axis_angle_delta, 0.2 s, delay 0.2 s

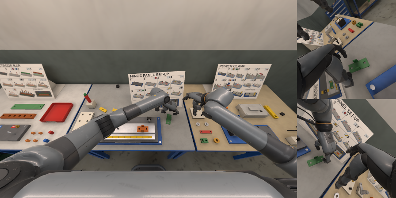R 481 -265 190, 0 -1 -100, 97 26 -1, 96, tips 17 -13 122, 29 106 123, 6 107 125, -18 107 121. L 503 -158 56, -1 0 -100, 8 100 0, 33, tips 17 -13 111, 27 -80 112, 6 -44 75, -13 -40 67. Base. Head 0 52. Camera 126 -1 715, 61 0 -79, 0 -100 0

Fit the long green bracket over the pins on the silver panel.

right position: 0.0 0.1 0.0; rotation: -0.28 -0.57 0.78 0.2; thumb: 0.0 0.0 0.0; index: 0.0 0.0 0.0; middle: 0.0 0.0 0.0; ring: 0.0 0.0 0.0
left position: 0.0 0.0 -0.5; rotation: 0.46 -0.04 -0.89 0.5; gripper: 3.2; thumb: 0.0 0.0 0.0; index: 0.0 0.0 0.0; middle: 0.0 0.0 0.0; ring: 0.0 0.0 0.0
base: 0.0 0.0 0.0
